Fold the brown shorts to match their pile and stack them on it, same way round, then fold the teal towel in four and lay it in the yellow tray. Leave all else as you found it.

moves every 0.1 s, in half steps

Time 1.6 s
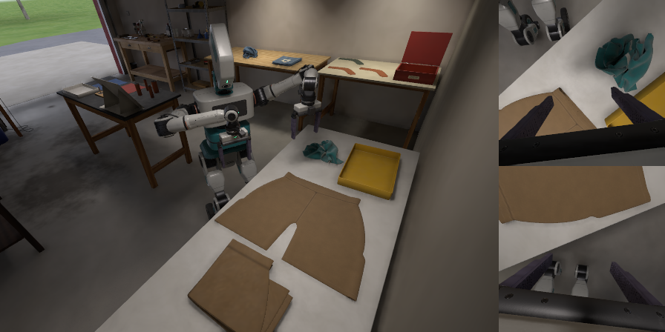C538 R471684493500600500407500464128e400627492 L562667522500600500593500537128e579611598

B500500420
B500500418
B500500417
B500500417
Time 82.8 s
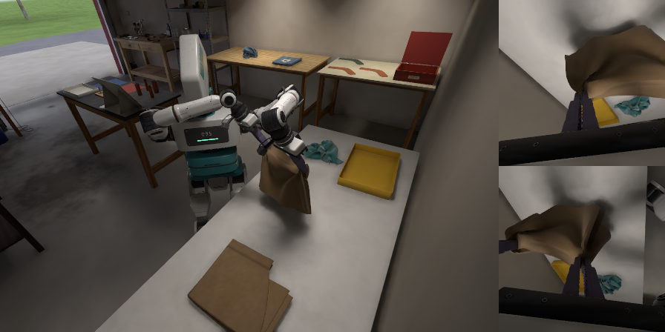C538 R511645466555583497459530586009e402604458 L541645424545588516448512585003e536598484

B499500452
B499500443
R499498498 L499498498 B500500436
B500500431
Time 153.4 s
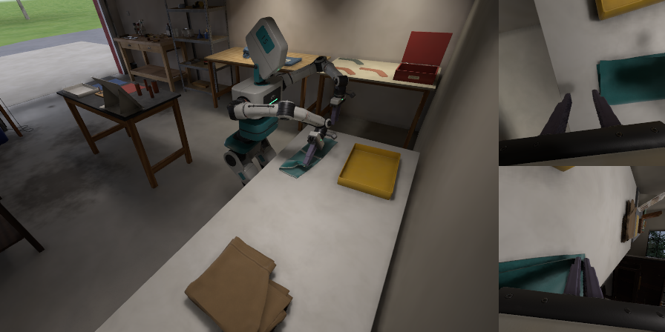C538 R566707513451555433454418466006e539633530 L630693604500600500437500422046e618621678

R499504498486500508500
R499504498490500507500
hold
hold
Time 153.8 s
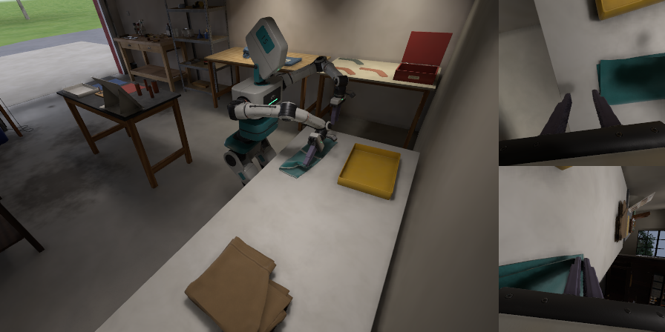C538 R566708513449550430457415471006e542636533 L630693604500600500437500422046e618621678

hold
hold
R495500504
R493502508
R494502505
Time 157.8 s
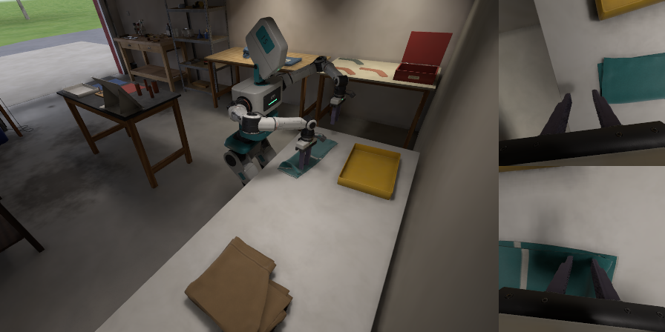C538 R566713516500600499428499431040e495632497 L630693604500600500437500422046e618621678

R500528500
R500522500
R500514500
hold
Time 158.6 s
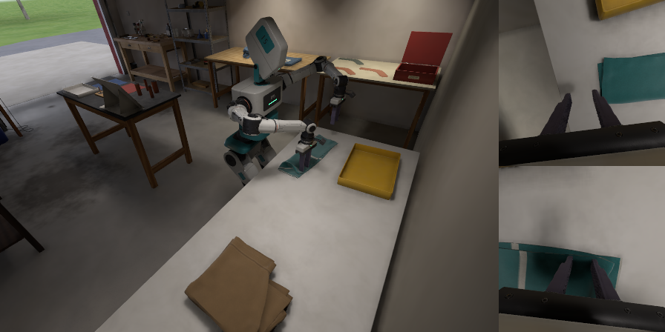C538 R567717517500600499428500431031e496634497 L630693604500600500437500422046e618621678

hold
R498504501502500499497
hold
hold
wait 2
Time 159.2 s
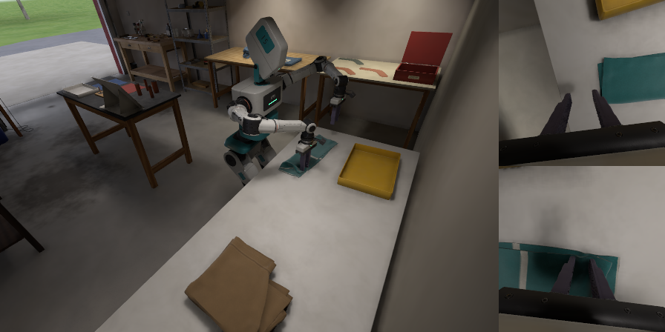C538 R567717517501600500428500431031e496634497 L630693604500600500437500422046e618621678

hold
hold
hold
hold
R504504505501500502490
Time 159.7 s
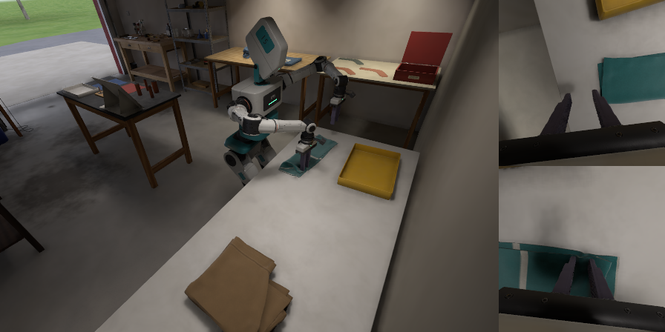C538 R567717517501600500428500431028e496634497 L630693604500600500437500422046e618621678

R507504510501500502490
R506506508500500500497
hold
hold
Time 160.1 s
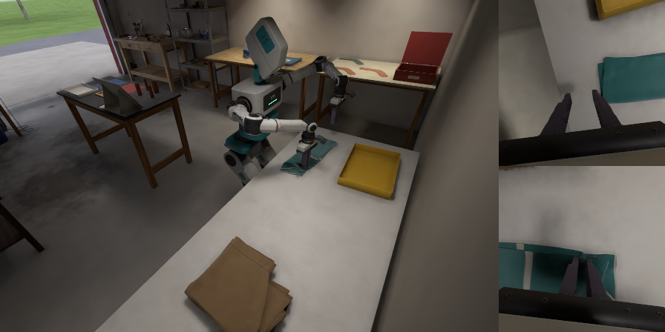C538 R568717518500600500428500431016e497634497 L630693604500600500437500422046e618621678

R504504505501500502492
R506504508501500502492
hold
hold
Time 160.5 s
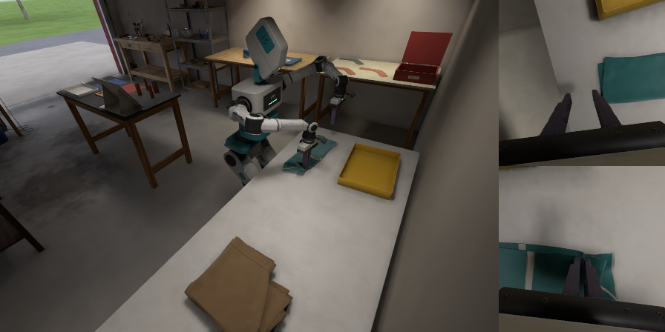C538 R569717519500600500428500431009e499634498 L630693604500600500437500422046e618621678

hold
hold
R500496503
R500486503
R501474504498500501500
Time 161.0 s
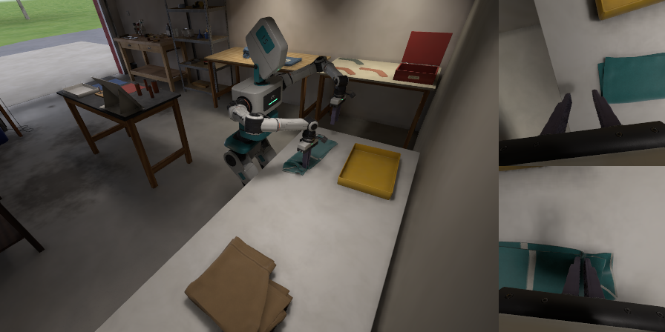C538 R569715520500600500428500431009e499633498 L630693604500600500437500422046e618621678

R502462509497500502500
R501460512486500508500
R500462513478500514500
R500468513478500517500
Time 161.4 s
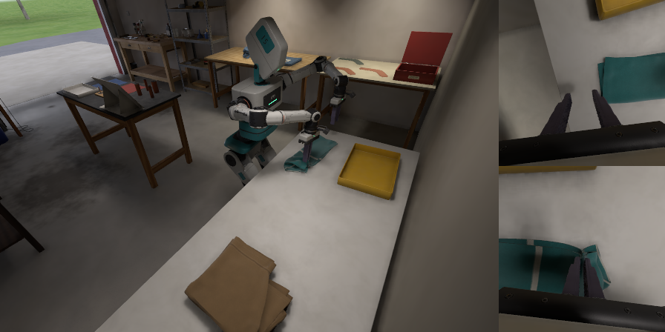C538 R569706522492599489429487431009e504628501 L630693604500600500437500422046e618621678

R500476513479500516500
R501484512486500511500
R502490509490500507500
R500494503
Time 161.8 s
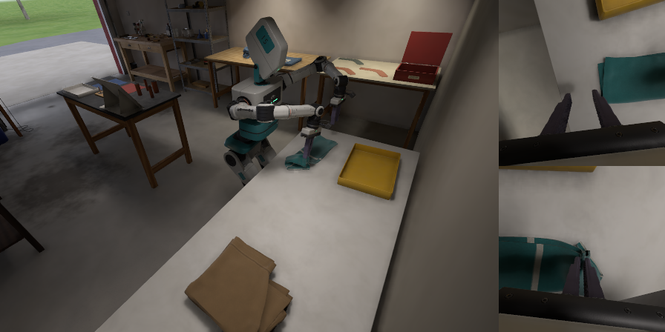C538 R569703524485597479430475433009e512624507 L630693604500600500437500422046e618621678

hold
R500500500
hold
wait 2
R498500497495500504500
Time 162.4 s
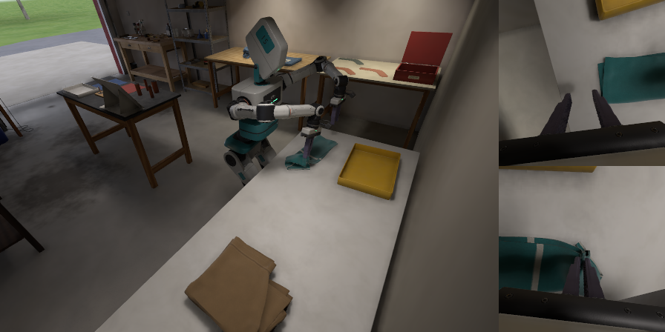C538 R569703524485597479430475433009e513624507 L630693604500600500437500422046e618621678

R495500494489500506500
R496502491484500509500
R495506486482500513500e532494526
R494510485481502514500e535496529
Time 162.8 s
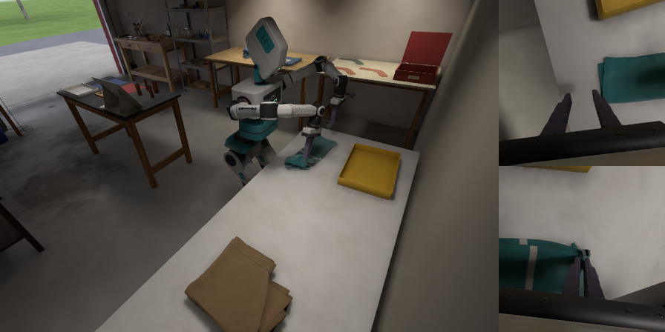C538 R568704522478593470432463436008e518623511 L630693604500600500437500422046e618621678

R495512486480500513500
R497520490486500508500
R498526491494500505500
R498528491
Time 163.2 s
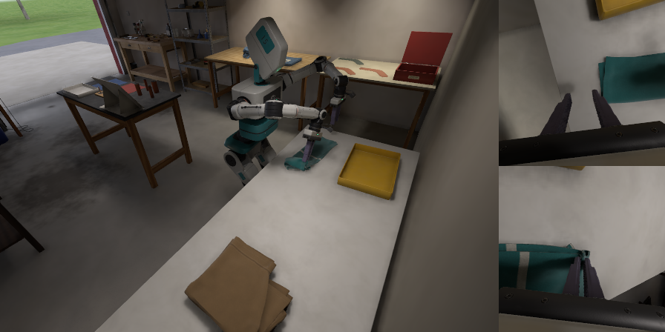C538 R567708520471587461435452441008e523624514 L630693604500600500437500422046e618621678

R501528494500500500500
R504524495508500494500
R503520498516500488500
R503516500518500487500
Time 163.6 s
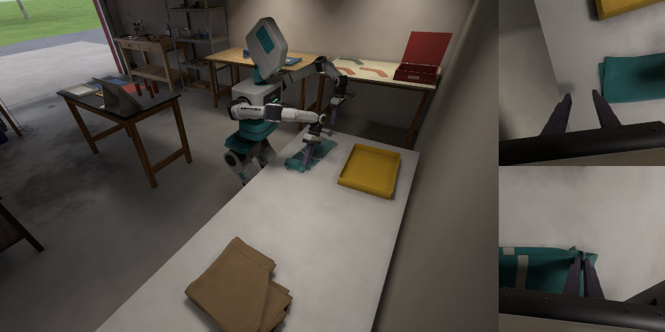C538 R568713519475591466433458438008e521627511 L630693604500600500437500422046e618621678

R504512502516500488500
R504510502513500490500
R504508502508500494500
hold
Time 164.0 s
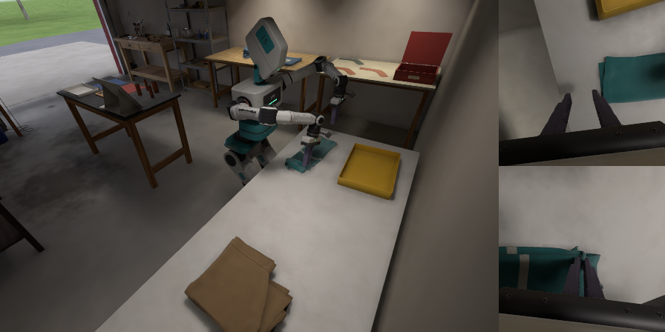C538 R568715519481595474431468435009e515628507 L630693604500600500437500422046e618621678

hold
hold
R499502498503500500538
R495498496504500499500
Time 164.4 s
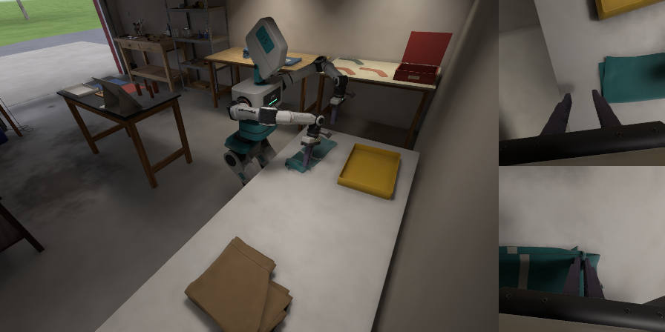C538 R568714519481595475431469435008e515628507 L630693604500600500437500422046e618621678

R489496488508500494500
R484492482511500492500
R488494487508500494500
hold
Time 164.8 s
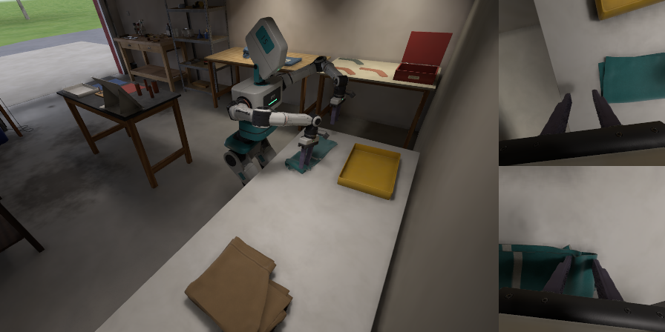C538 R565713516486597480429476433047e508628503 L630693604500600500437500422046e618621678

hold
R500500500
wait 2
R499494498505498496500
R498486497509496496500
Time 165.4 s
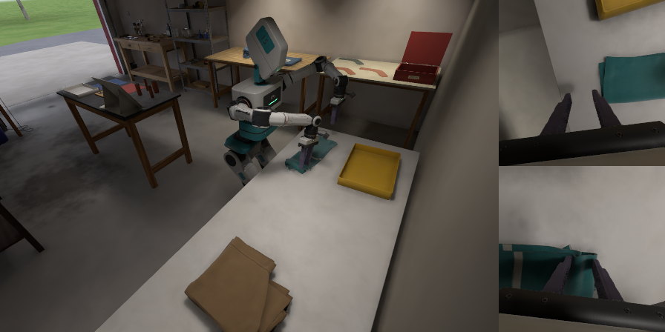C538 R565713516487597481430478433047e506628502 L630693604500600500437500422046e618621678

R492476493514496492500
R490472490520496487500
R488472487522494486500
R484476485522492486500
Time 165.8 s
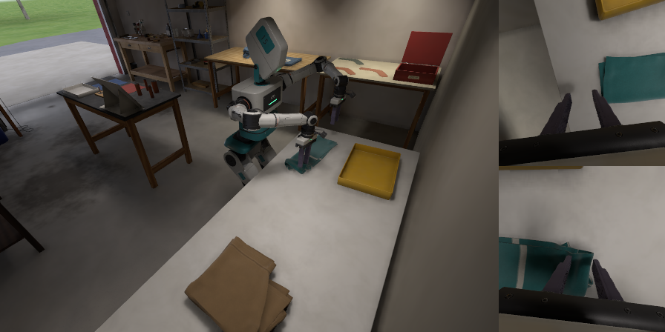C538 R563707514496600494431493428047e495629498 L630693604500600500437500422046e618621678

R484482485519494488500
R485488484514496489500
R489492488510496493500
R492496493508498497500
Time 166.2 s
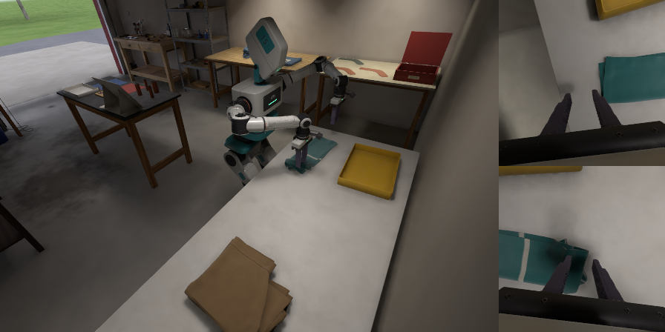C538 R560704511505600505434507425047e483631495 L630693604500600500437500422046e618621678

R498498497
R499500498500500500500
Re498492501
hold
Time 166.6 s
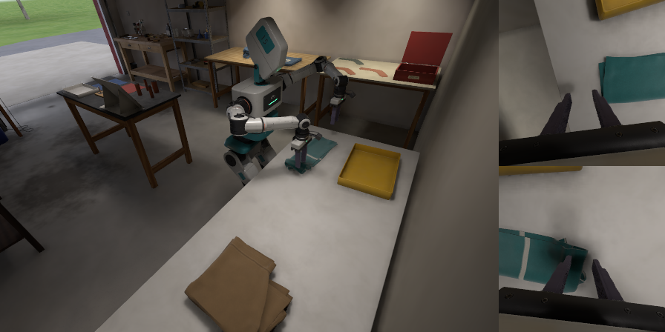C538 R559704510505600507434508425047e482631495 L630693604500600500437500422046e618621678

hold
hold
R500500500
R500504500502502499490
R500510497503508498500
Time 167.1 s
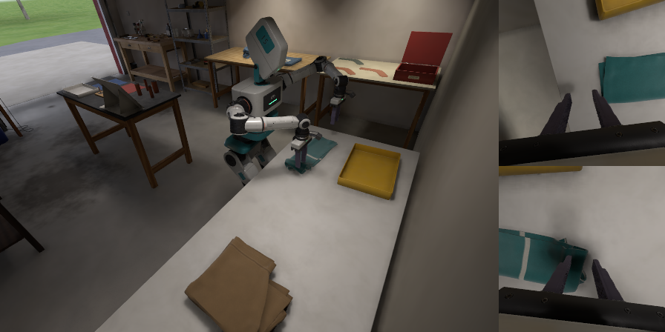C538 R559704510505600507434509425047e482631495 L630693604500600500437500422046e618621678

R499520496502518496500
R499530496504526495500
R500536497505526494500
R502538499505520494500
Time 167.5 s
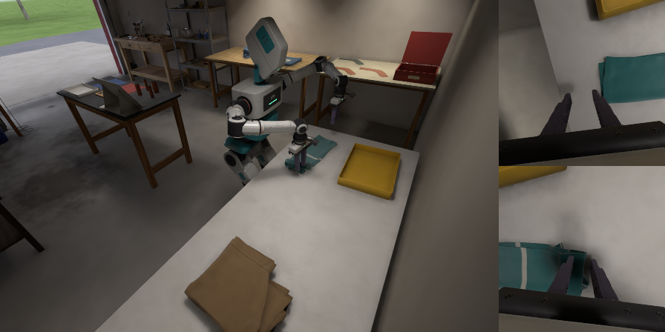C538 R559710510510599509423513438037e479634494 L630693604500600500437500422046e618621678

R502536499502512496500
R502532499
R500524500
R500516500
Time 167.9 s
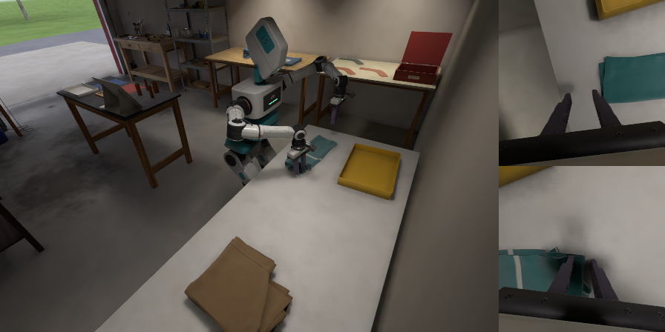C538 R560717509512599509420515442037e478637493 L630693604500600500437500422046e618621678

R500510500
R500506500
hold
hold
R505502504500500500488
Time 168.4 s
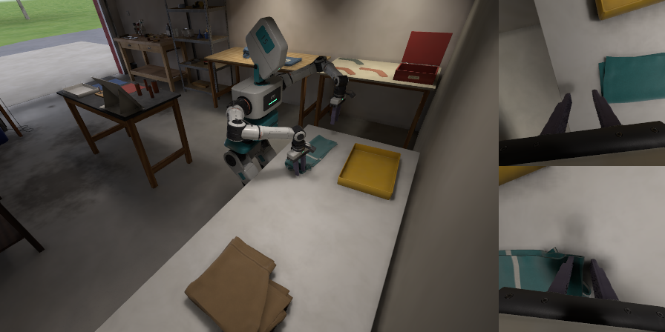C538 R560718510513599509420516442037e478637493 L630693604500600500437500422046e618621678

R508502507
R506502505
hold
hold
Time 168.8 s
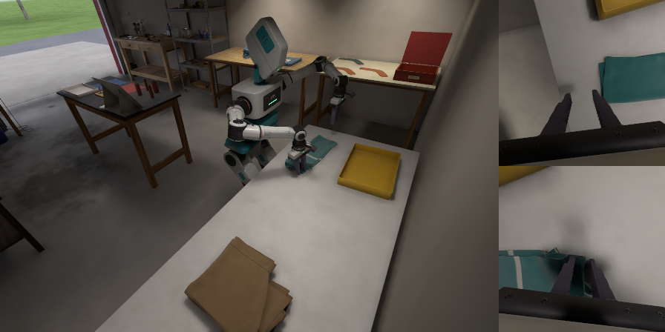C538 R561718510513599509420516442025e479637493 L630693604500600500437500422046e618621678

hold
hold
hold
R502502503500500500490
R506500505
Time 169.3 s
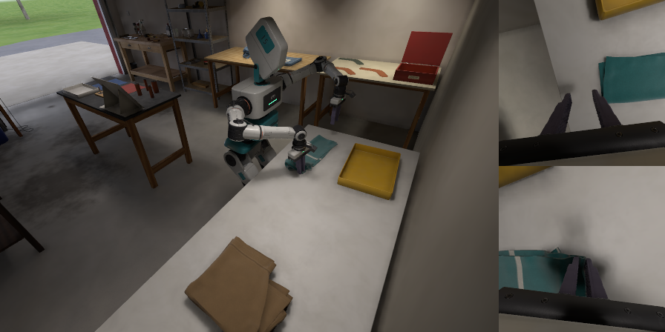C538 R561718511513599509420516442015e479637493 L630693604500600500437500422046e618621678

R505502504501500502497
hold
hold
hold
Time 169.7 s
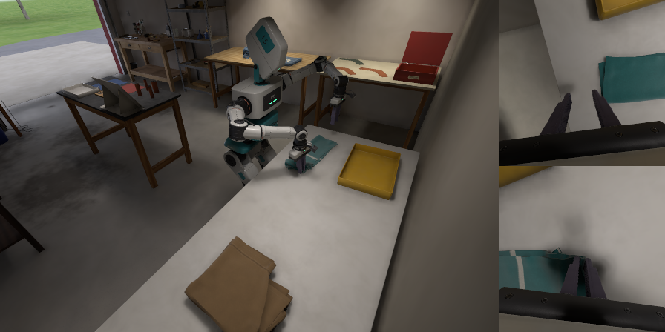C538 R562718511513599510420516442013e480637493 L630693604500600500437500422046e618621678

R502502503498500501494
R505502504498500501494
R502504503500500500500
hold
